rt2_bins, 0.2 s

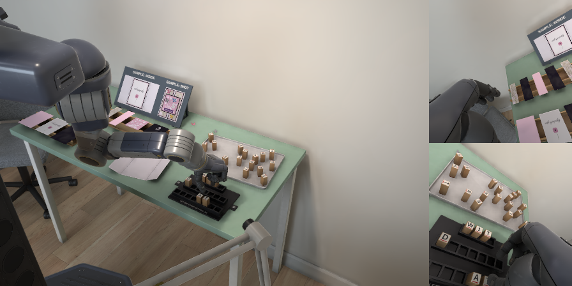R 280 -419 75, 0 1 -100, 90 -44 0, 14, tips 15 26 124, 15 67 126, 7 43 73, -10 41 66, -22 40 59. L 454 329 322, 0 0 -100, -100 0 0, 96, tips 15 12 123, 21 -106 124, 4 -106 125, -13 -107 122, -28 -104 102. Base. Camera -504 -684 801, 78 25 -57, 30 -95 0

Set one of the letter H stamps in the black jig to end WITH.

0 151 128 129 128 128 81 217 128 128 128 128 128 128 128 128 128 128 128 128 128 128 129 128 128 128 128 128 128 0 128 128 128 128 128 128 128 128 128 128 128 128 128 128 128 128 128 128
